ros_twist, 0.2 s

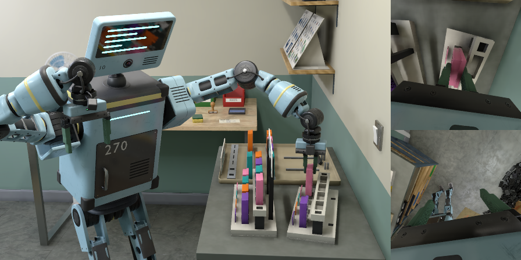R 380 -299 410, 0 -1 -100, 0 -100 1, 110. L 504 562 133, 0 1 -100, 84 55 0, 23. Base. Camera 1597 -899 833, -74 61 -28, 64 77 -3

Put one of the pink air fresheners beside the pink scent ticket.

right_twist: {linear: {x: 0.000, y: 0.000, z: 0.000}, angular: {x: 0.00, y: 0.00, z: 0.00}}
right_gripper: {position: 0.110}
left_twist: {linear: {x: 0.005, y: 0.005, z: -0.018}, angular: {x: 0.00, y: 0.00, z: 0.00}}
left_gripper: {position: 0.000}
cmd_vel: {linear: {x: 0.000, y: 0.000}, angular: {z: 0.00}}
